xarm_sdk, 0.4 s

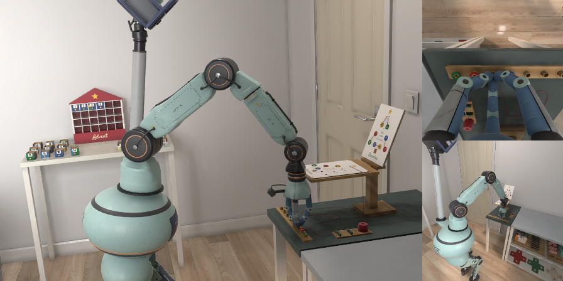R 488 -127 834, -1 0 -100, 35 94 0, 3, tips 0 -8 147, 8 6 148, -9 6 147. Base. Camera 228 -1695 1517, -1 97 -24, 100 -1 -7
arm.set_servo_cartesian([487.7, -127.1, 833.8, -179.9, -0.3, 159.3])
arm.set_gripper_position(19)
arm.move_thumb(0.0, -8.0, 147.4)
arm.move_index(8.4, 6.2, 147.5)
arm.move_middle(-8.5, 5.7, 147.4)
base.move(0.0, 0.0, 0.0)

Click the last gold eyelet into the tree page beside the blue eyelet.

arm.set_servo_cartesian([485.2, -126.6, 845.0, -179.9, -0.4, 159.3])
arm.set_gripper_position(0)
arm.move_thumb(0.0, 3.2, 141.4)
arm.move_index(-4.5, -2.5, 139.6)
arm.move_middle(4.0, -1.8, 139.3)
base.move(0.0, 0.2, 0.0)
